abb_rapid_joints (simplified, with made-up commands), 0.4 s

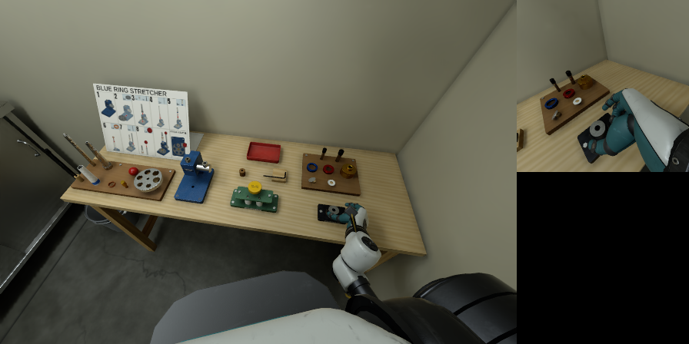R joints -30 19 105 -40 -36 133, 351 -368 869, 71 19 -67, 26 -97 0, 43, tips 15 7 125, 15 86 126, 6 43 74, -10 40 66, -22 39 59. Torso joints 448. Base. Camera 62 -19 1543, 60 -12 -79, -20 -98 0
MoveAbsJ [-30.5,18.7,104.7,-40.0,-35.8,133.2], v10, fine, tool0;
g_MoveTo 42.8;
Set_thumb [14.7,7.0,124.6];
Set_index [15.2,86.2,125.6];
Set_middle [6.2,43.3,73.9];
Set_ring [-10.0,40.3,66.0];
Set_little [-21.7,39.0,59.1];
Set_torso [447.8];
Set_base [0.0,0.0,0.0];

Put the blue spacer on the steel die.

MoveAbsJ [-25.1,18.1,106.4,-32.3,-40.4,122.0], v100, fine, tool0;
g_MoveTo 34.4;
Set_thumb [14.7,10.3,124.6];
Set_index [15.2,81.8,125.5];
Set_middle [6.2,44.3,74.0];
Set_ring [-10.0,40.2,65.0];
Set_little [-20.7,39.0,59.1];
Set_base [0.0,-0.1,0.0];
